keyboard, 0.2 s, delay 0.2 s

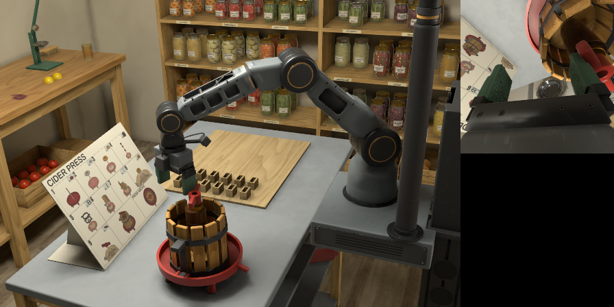R -180 724 1310, -1 100 0, 73 0 -68, 90. Base. Camera 971, -2 44 90, 100 5 0

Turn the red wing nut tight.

> d11 f1 s31 q5
